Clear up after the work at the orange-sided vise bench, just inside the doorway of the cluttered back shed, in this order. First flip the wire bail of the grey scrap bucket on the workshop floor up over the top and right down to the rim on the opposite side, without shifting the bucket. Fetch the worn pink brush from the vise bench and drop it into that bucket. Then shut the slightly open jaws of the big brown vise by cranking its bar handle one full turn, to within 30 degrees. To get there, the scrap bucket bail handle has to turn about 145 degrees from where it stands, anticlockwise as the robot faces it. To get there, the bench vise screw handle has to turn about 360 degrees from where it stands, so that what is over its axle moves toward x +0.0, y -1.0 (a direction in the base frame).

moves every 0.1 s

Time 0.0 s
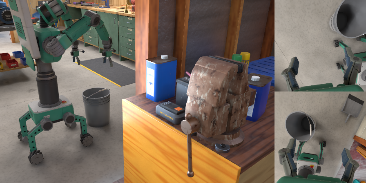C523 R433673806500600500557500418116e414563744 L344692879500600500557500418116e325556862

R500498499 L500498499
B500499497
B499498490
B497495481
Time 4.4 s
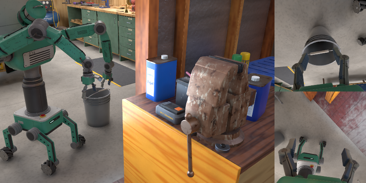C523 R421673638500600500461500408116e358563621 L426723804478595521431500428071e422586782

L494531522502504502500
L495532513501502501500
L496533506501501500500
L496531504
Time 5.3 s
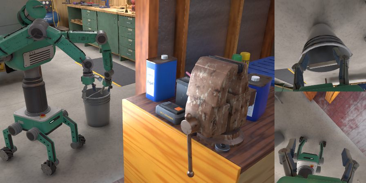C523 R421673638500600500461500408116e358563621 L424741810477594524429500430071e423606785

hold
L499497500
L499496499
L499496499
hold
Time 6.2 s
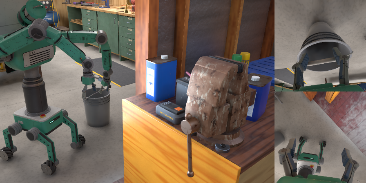C523 R421673638500600500461500408116e358563621 L420741814477595523428500430071e423606786

L482486518496500496500
L479479521494500494500
L474477527492500492500
L471479530491500491500
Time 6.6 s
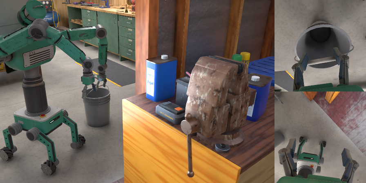C523 R421673638500600500461500408116e358564621 L410733823487598514429500430071e419597799

L469483531491500492500
L468489532491500492500
L467495533491500492500
L467501534493500493500
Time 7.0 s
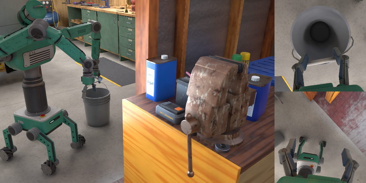C523 R421673638500600500461500408116e358564621 L396729837499600500429500430071e403590826

L468505532496500495500
L475506525498500497500
L482505518498500498500
L486504515499500498500e472510521
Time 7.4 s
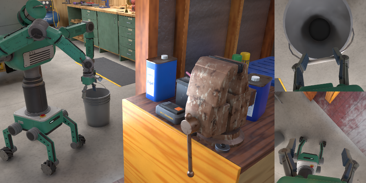C523 R421673638500600500461500408116e358564621 L387733847504600496428500430071e384593843

L486505514499499498500e475511517
Re501502503 L486507515499500498500e478511514
Re501502504 L486510513498500498500e484515510
L486511513
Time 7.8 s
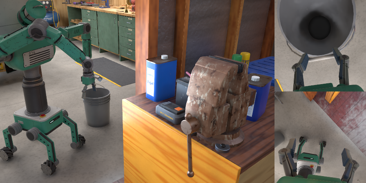C523 R421673638500600500461500408116e358564622 L381737853506600494429500430071e375597849

L486511512498500498500
L485514513497500497500
L484517514496500496500
L486518512496500496500
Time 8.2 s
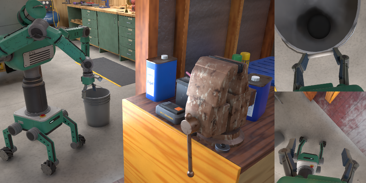C523 R421673638500600500461500408116e358564622 L375744859511599489429500430071e372605851

L489516509496500496500
L492514507497500496500
L493513506498500497500
L495514504498500498500
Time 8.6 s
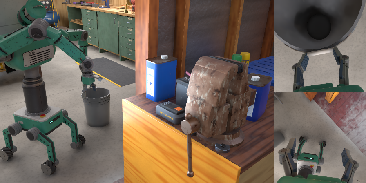C523 R421673638500600500461500408116e358564622 L372751862515598484429500430071e367614852

L496515503499500498500
L497516502499500498500
L498517500
L500518499499500499500
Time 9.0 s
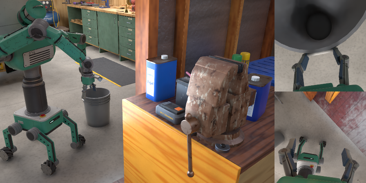C523 R421673638500600500461500408116e358564622 L371759863517597482429500430071e362622853

L501519499
L500517499500500499500
L499514498500500499500
L500507498
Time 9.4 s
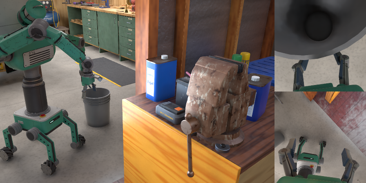C523 R421673638500600500461500408116e358564622 L371767862518597481429500430071e359631852

L500499500500500500497
L497485502500500500500
L495468504500500499487
L495456504
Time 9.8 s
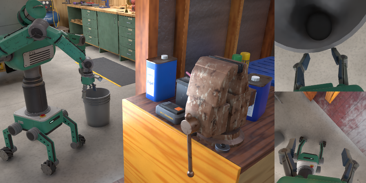C523 R421673638500600500461500408116e358564622 L370759864519597482429500430058e360626853

L498452501500500500482
L499451499
L499453499
L499468499
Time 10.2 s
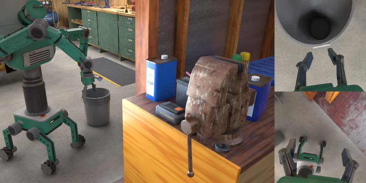C523 R421673638500600500461500408116e358564622 L370740864518597482429501430046e371608851

hold
L499497499
hold
hold
L500498500501499500500
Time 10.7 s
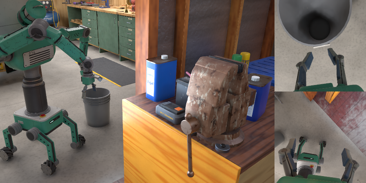C523 R421673638500600500461500408116e358564622 L370739864518597481429500430046e373605850

L502497502502498500500
L505496505503496501500
L508495508505494502500
L510493511508492503500
